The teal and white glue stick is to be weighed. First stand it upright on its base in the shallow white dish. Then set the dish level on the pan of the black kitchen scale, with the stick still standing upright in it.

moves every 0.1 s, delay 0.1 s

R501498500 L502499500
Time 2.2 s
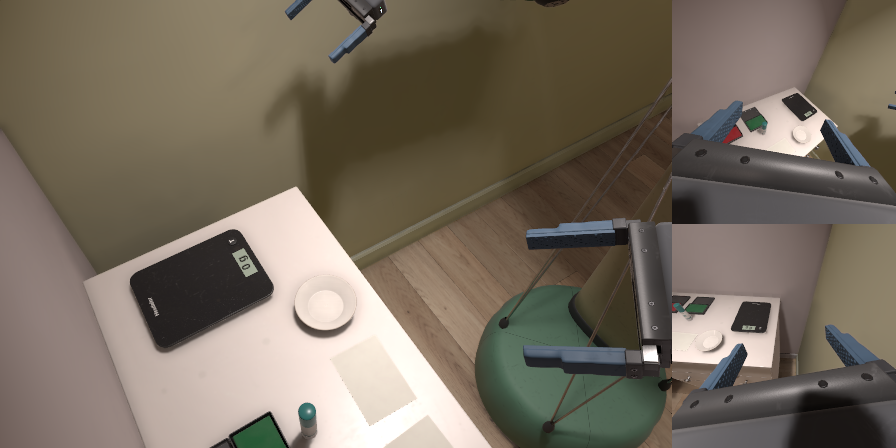C554 R491640458426546451436478574110e629663549 L544607312410539521523500597110e688578217

R502499497
R502501492501500499500
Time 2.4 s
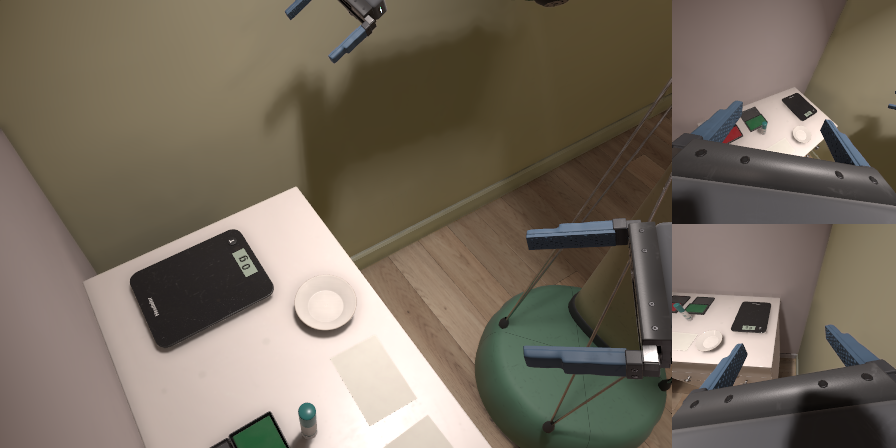C554 R491640457426546451436478574110e628663549 L544607312411539521523500597110e688578217

R502503483501500498500
R502506473502500497500
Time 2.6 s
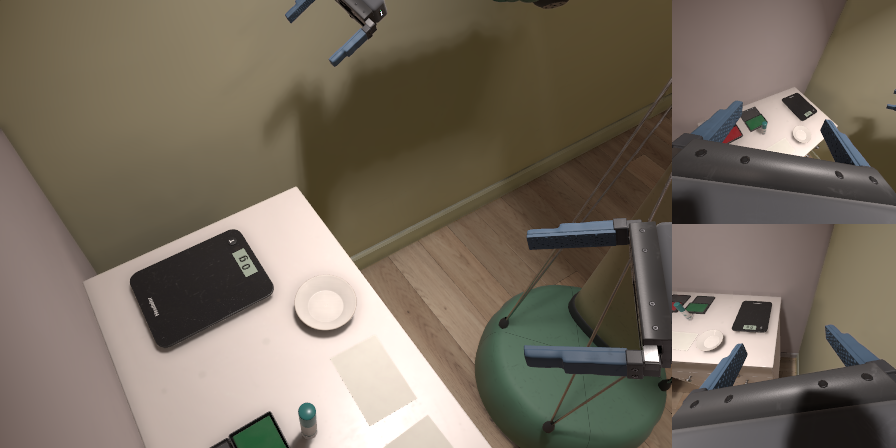C554 R491641454427548451436478574110e626664547 L544607312411539521523500597110e688578217

R503509462502500495500
R504510454503500494500
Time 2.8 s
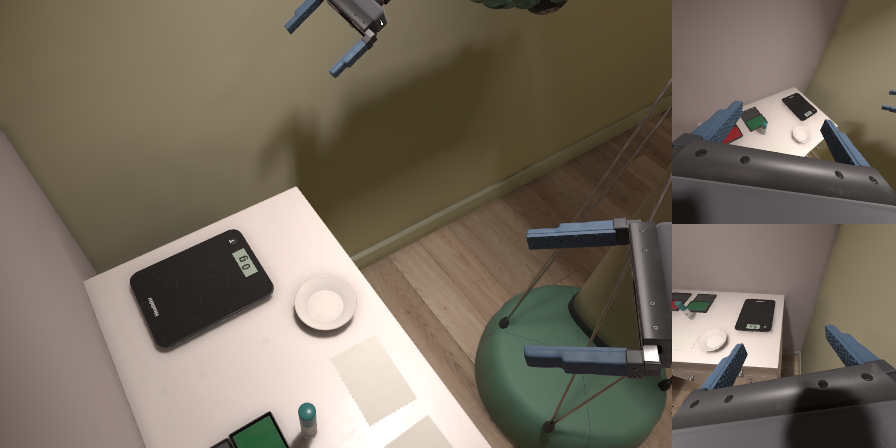C554 R491643446429551452435479574110e621667543 L544607312411539521523500597110e688578217

R504512450503500493500
R504512450503500493460
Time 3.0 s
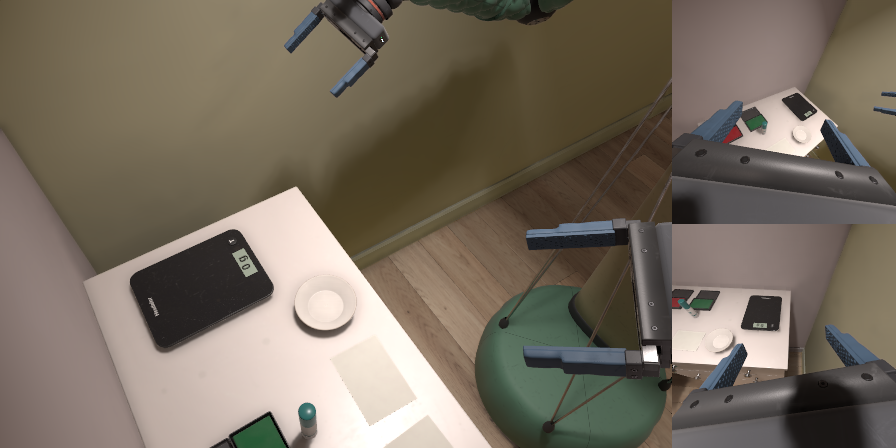C554 R492646435431556453435481573110e613671537 L544607312411539521523500597110e688578217

R504512449504500493460
R504512449504500493460
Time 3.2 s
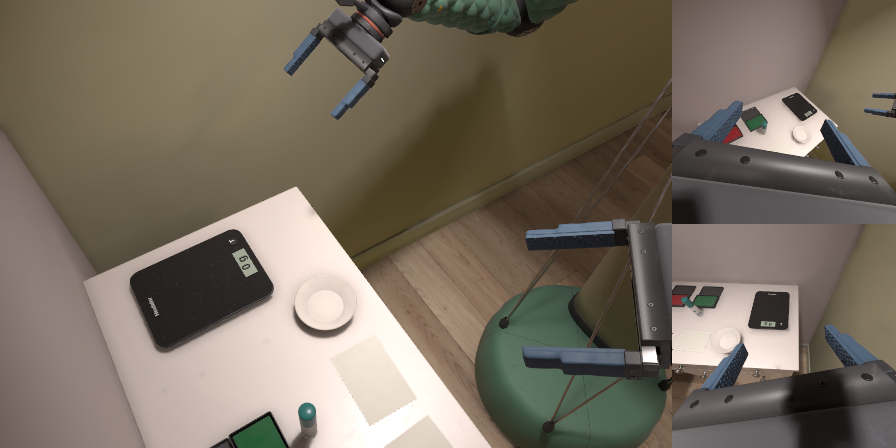C554 R492649424434561455434482573086e605674530 L544607312411539521523500597110e688578217

R504512450503500493474
R504512450503500493500
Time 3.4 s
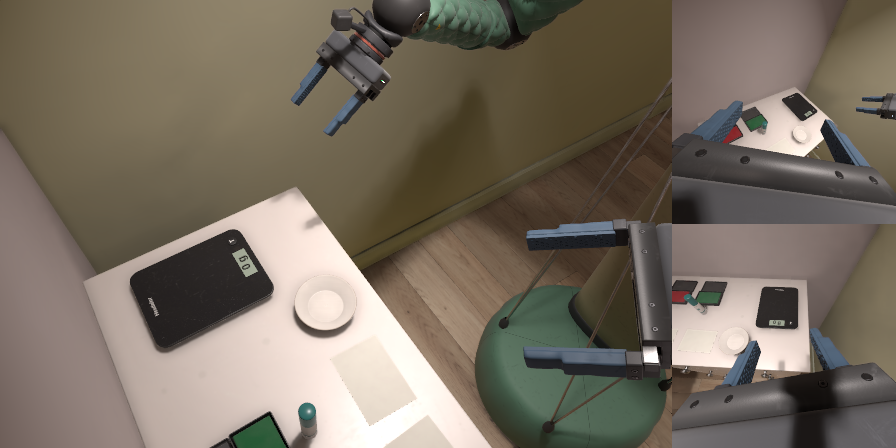C554 R492652413438565457433484573060e597677522 L544607311411539521523500597110e688578217

R504511451503500494500 L501498501
R504512450503499493500
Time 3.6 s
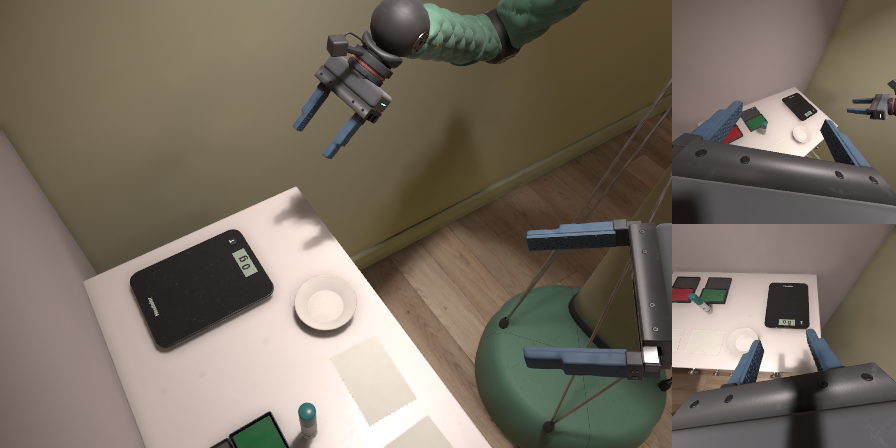C554 R493655402441569459433485572060e591680512 L544607311411539521523500597110e688578217

R504512450503499493500
R504512450503500493500
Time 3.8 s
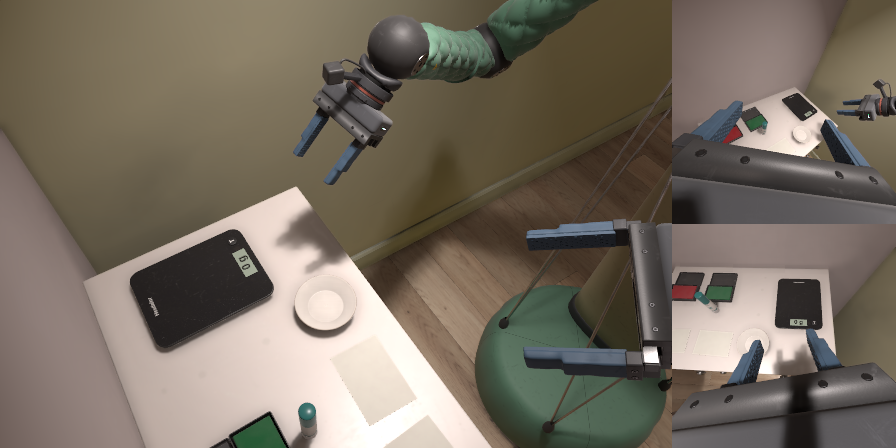C554 R493658390445573460431487572060e585682502 L544607311411539521523500597110e688578217

R504512451503500493500e479508446
R504511450503500494500e471499456
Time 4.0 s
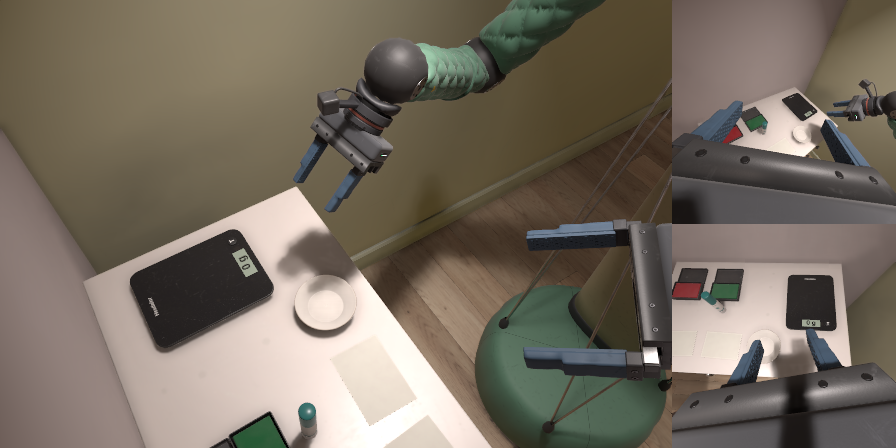C554 R494661379449577462431489571060e581683491 L544607311411539521523500597110e688578217

R504511450503500494500e455484473
R503512451503500493500e445474482
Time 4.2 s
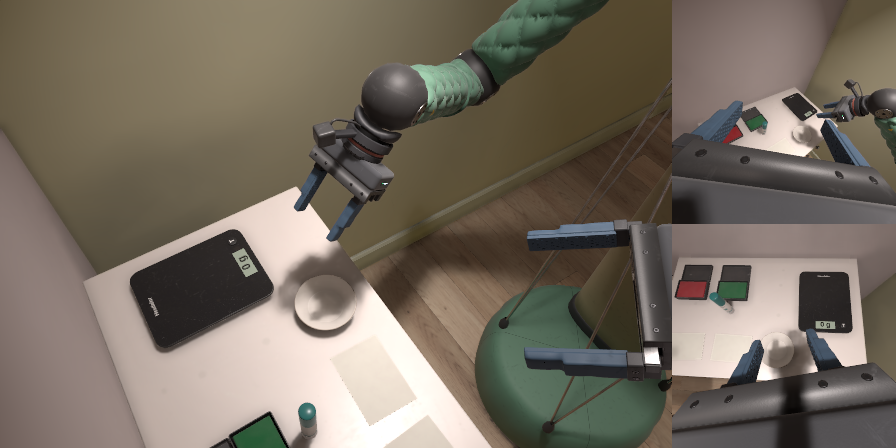C554 R495664368452580464431490571060e572681486 L544607311410539521523500597110e688578217

R503512453503500493500e444470480
R503512453503500493500e454474472
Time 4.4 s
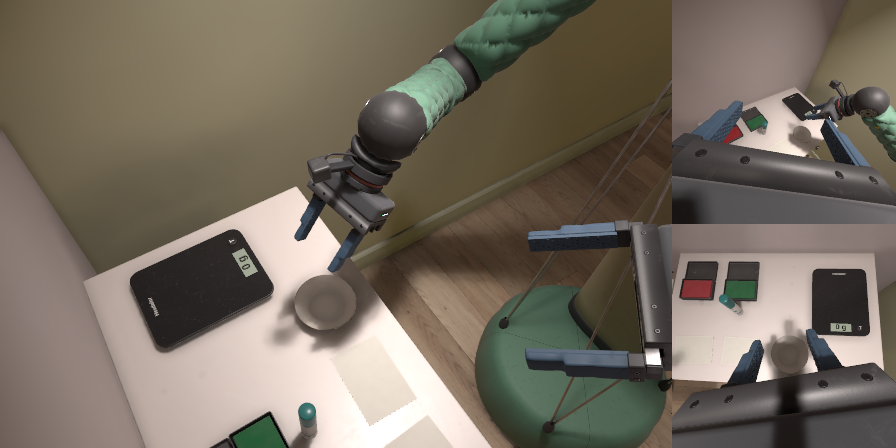C554 R495667357456583467430492571060e560675482 L544607311411539521523500597110e688578217

R503511451503500493500e461478464
R505511450502499493500e464478460
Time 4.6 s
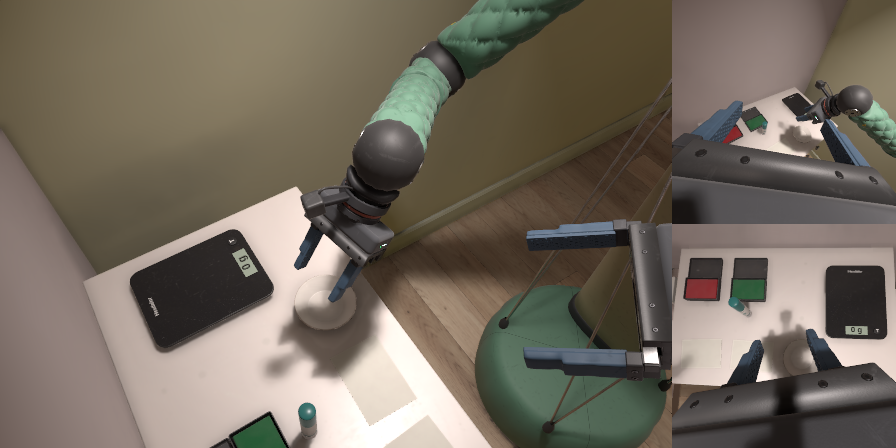C554 R495670346460586469430493571060e552670475 L544607311411539521523500597110e688578217

R504512451503499493500e471481457 L502499501
R503513452503500493500e475481455
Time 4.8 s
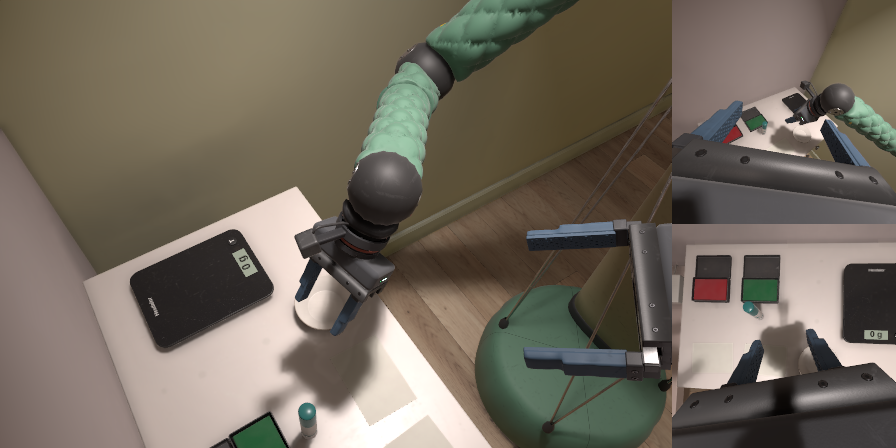C554 R496673335465589471429495571060e545666467 L544607311411539521523500597110e689578217

R502515455502500493500e480483456
R500519462502500493500
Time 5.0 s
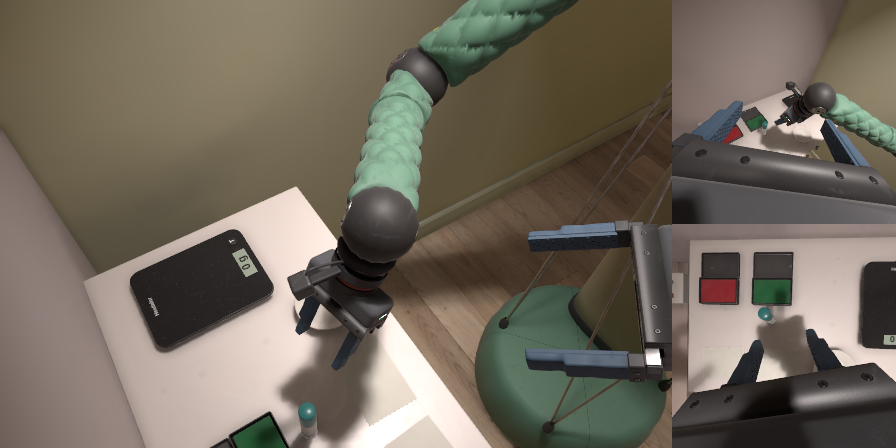C554 R496676325469591473430497571060e541662458 L545607311410539521523500597110e689578217

R498521474502500495500
R497519486501500497500
